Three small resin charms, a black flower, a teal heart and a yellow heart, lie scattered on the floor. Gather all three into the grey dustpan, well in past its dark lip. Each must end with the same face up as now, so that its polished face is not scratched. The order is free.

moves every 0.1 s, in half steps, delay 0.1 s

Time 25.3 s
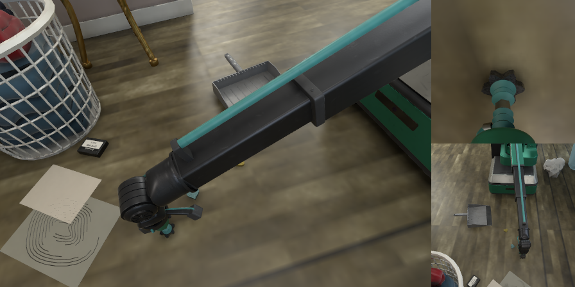C553 R451643290500600500526500403000e473587298

R522462549
R532460569
R539464586
R543468594
R544472598
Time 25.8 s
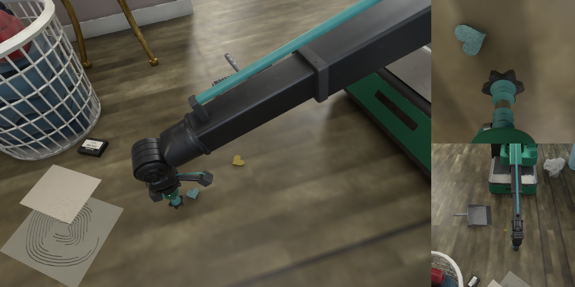C553 R459634307500600500526500403000e480578311

R542476598
R542480598
R544484598
R544486598
R544488596
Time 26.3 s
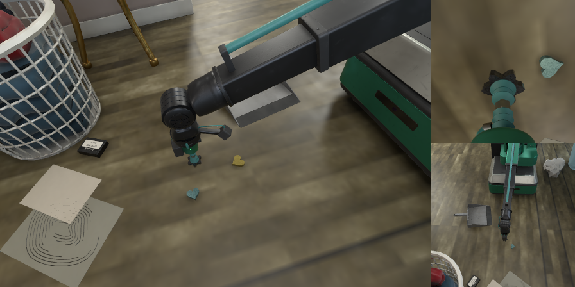C553 R470628333500600500526500403000e492572335

R544490596
R544492598
R543494600
R544498598
R545500601
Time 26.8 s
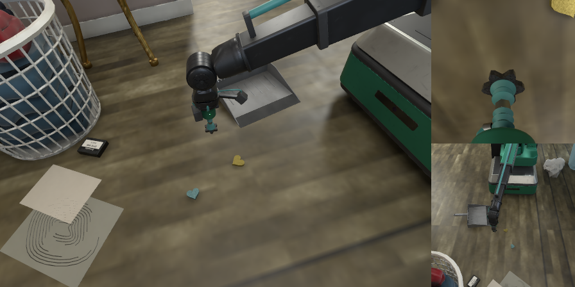C553 R482626359500600500526500403000e504570358

R544504598
R543506600
R542512596
R544518596
R544526596
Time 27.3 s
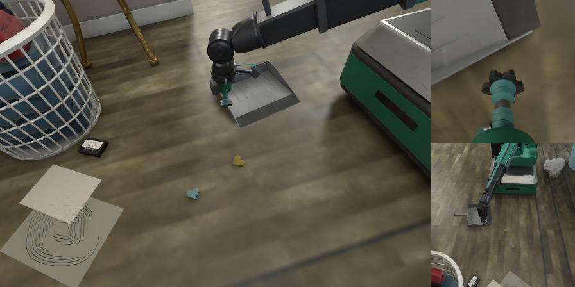C553 R493628385500600500526500403000e516570381

R540532591
R532542576
R526548561
R517546539
R512540523
